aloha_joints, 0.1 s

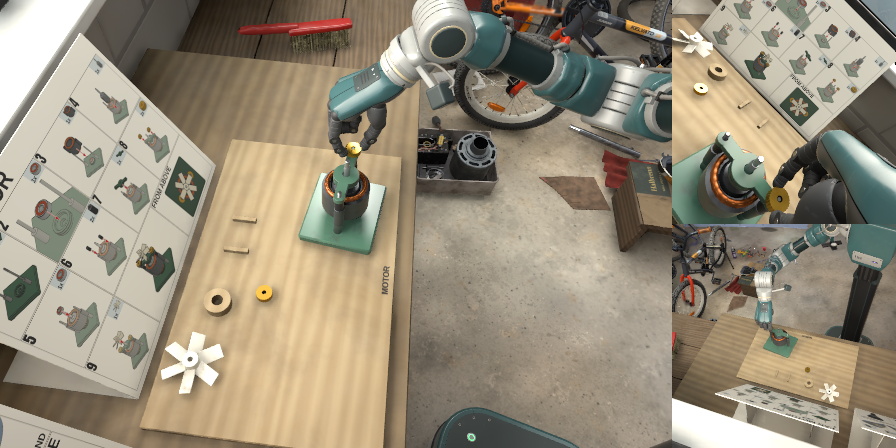R joints 22 48 -13 110 57 -78 -1, 526 -241 136, -1 1 -100, 89 45 0, 9, tips 10 30 124, 21 63 125, 7 45 70, -10 42 61, -22 41 56. Torso joints 766. Camera 365 280 721, 19 -53 -83, -93 -37 3
[0.384, 0.830, -0.220, 1.923, 0.995, -1.356, -0.019, 0.09, 0.010, 0.030, 0.124, 0.021, 0.063, 0.125, 0.007, 0.045, 0.070, -0.010, 0.042, 0.061, -0.022, 0.041, 0.056, 0.766]

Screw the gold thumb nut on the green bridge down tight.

[0.384, 0.831, -0.220, 1.924, 0.994, -1.357, -0.017, 0.00, 0.018, 0.040, 0.122, 0.017, 0.055, 0.123, 0.007, 0.045, 0.069, -0.010, 0.042, 0.061, -0.022, 0.041, 0.055, 0.766]
